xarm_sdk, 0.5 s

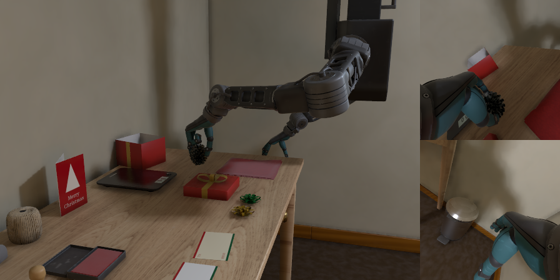R 353 -395 624, 0 0 -100, 100 0 0, 96, tips 15 -12 123, 21 106 124, 4 106 125, -13 107 122. L 500 351 846, 0 -1 -100, -96 27 -1, 29, tips 15 -20 124, 15 -84 126, 6 -44 64, -10 -42 56. Base. Camera 56 1632 1222, 29 -92 -24, -95 -30 -1
right.set_servo_cartesian([353.3, -395.2, 623.9, -180.0, 0.0, 90.1])
right.set_gripper_position(850)
right.move_thumb(14.9, -12.0, 123.1)
right.move_index(21.1, 105.6, 124.2)
right.move_middle(3.9, 106.3, 125.3)
right.move_ring(-12.5, 106.7, 121.6)
left.set_servo_cartesian([499.6, 350.8, 845.9, -179.6, -0.4, -105.5])
left.set_gripper_position(257)
left.move_thumb(15.1, -20.1, 124.2)
left.move_index(15.2, -83.8, 125.5)
left.move_middle(6.3, -44.5, 63.7)
left.move_ring(-10.1, -42.1, 56.5)
base.move(0.0, 0.0, 0.0)

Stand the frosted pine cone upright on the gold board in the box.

right.set_servo_cartesian([353.4, -395.1, 623.9, -180.0, 0.0, 90.1])
left.set_servo_cartesian([568.8, 329.3, 937.5, -179.7, -0.4, -105.5])
left.set_gripper_position(124)
left.move_thumb(16.1, -32.5, 122.1)
left.move_index(16.0, -72.4, 124.8)
left.move_middle(6.3, -44.4, 63.6)
left.move_ring(-10.0, -42.1, 56.4)
base.move(0.1, 0.0, 0.0)
